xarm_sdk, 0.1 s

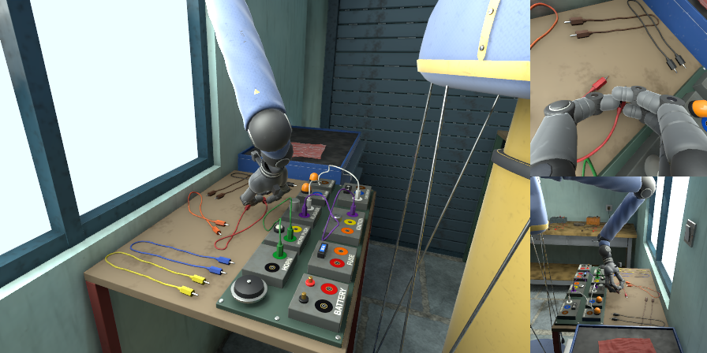R 518 -295 41, 8 -64 -77, -92 -35 20, 0, tips 0 -10 158, 15 0 157, -15 18 162. Base. Camera 599 581 453, -10 -93 -36, -99 10 1
arm.set_servo_cartesian([517.6, -294.6, 40.7, 165.6, -37.5, -60.4])
arm.set_gripper_position(0)
arm.move_thumb(0.0, -9.9, 157.7)
arm.move_index(15.2, -0.4, 156.6)
arm.move_middle(-15.2, 18.0, 161.7)
base.move(0.0, 0.0, 0.0)

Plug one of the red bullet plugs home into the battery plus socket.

arm.set_servo_cartesian([507.4, -275.0, 72.5, 169.8, -29.9, -65.7])
arm.move_thumb(0.0, -0.9, 152.7)
arm.move_index(15.2, -3.4, 154.6)
arm.move_middle(-15.2, 1.0, 152.7)
base.move(0.0, 0.1, 0.0)
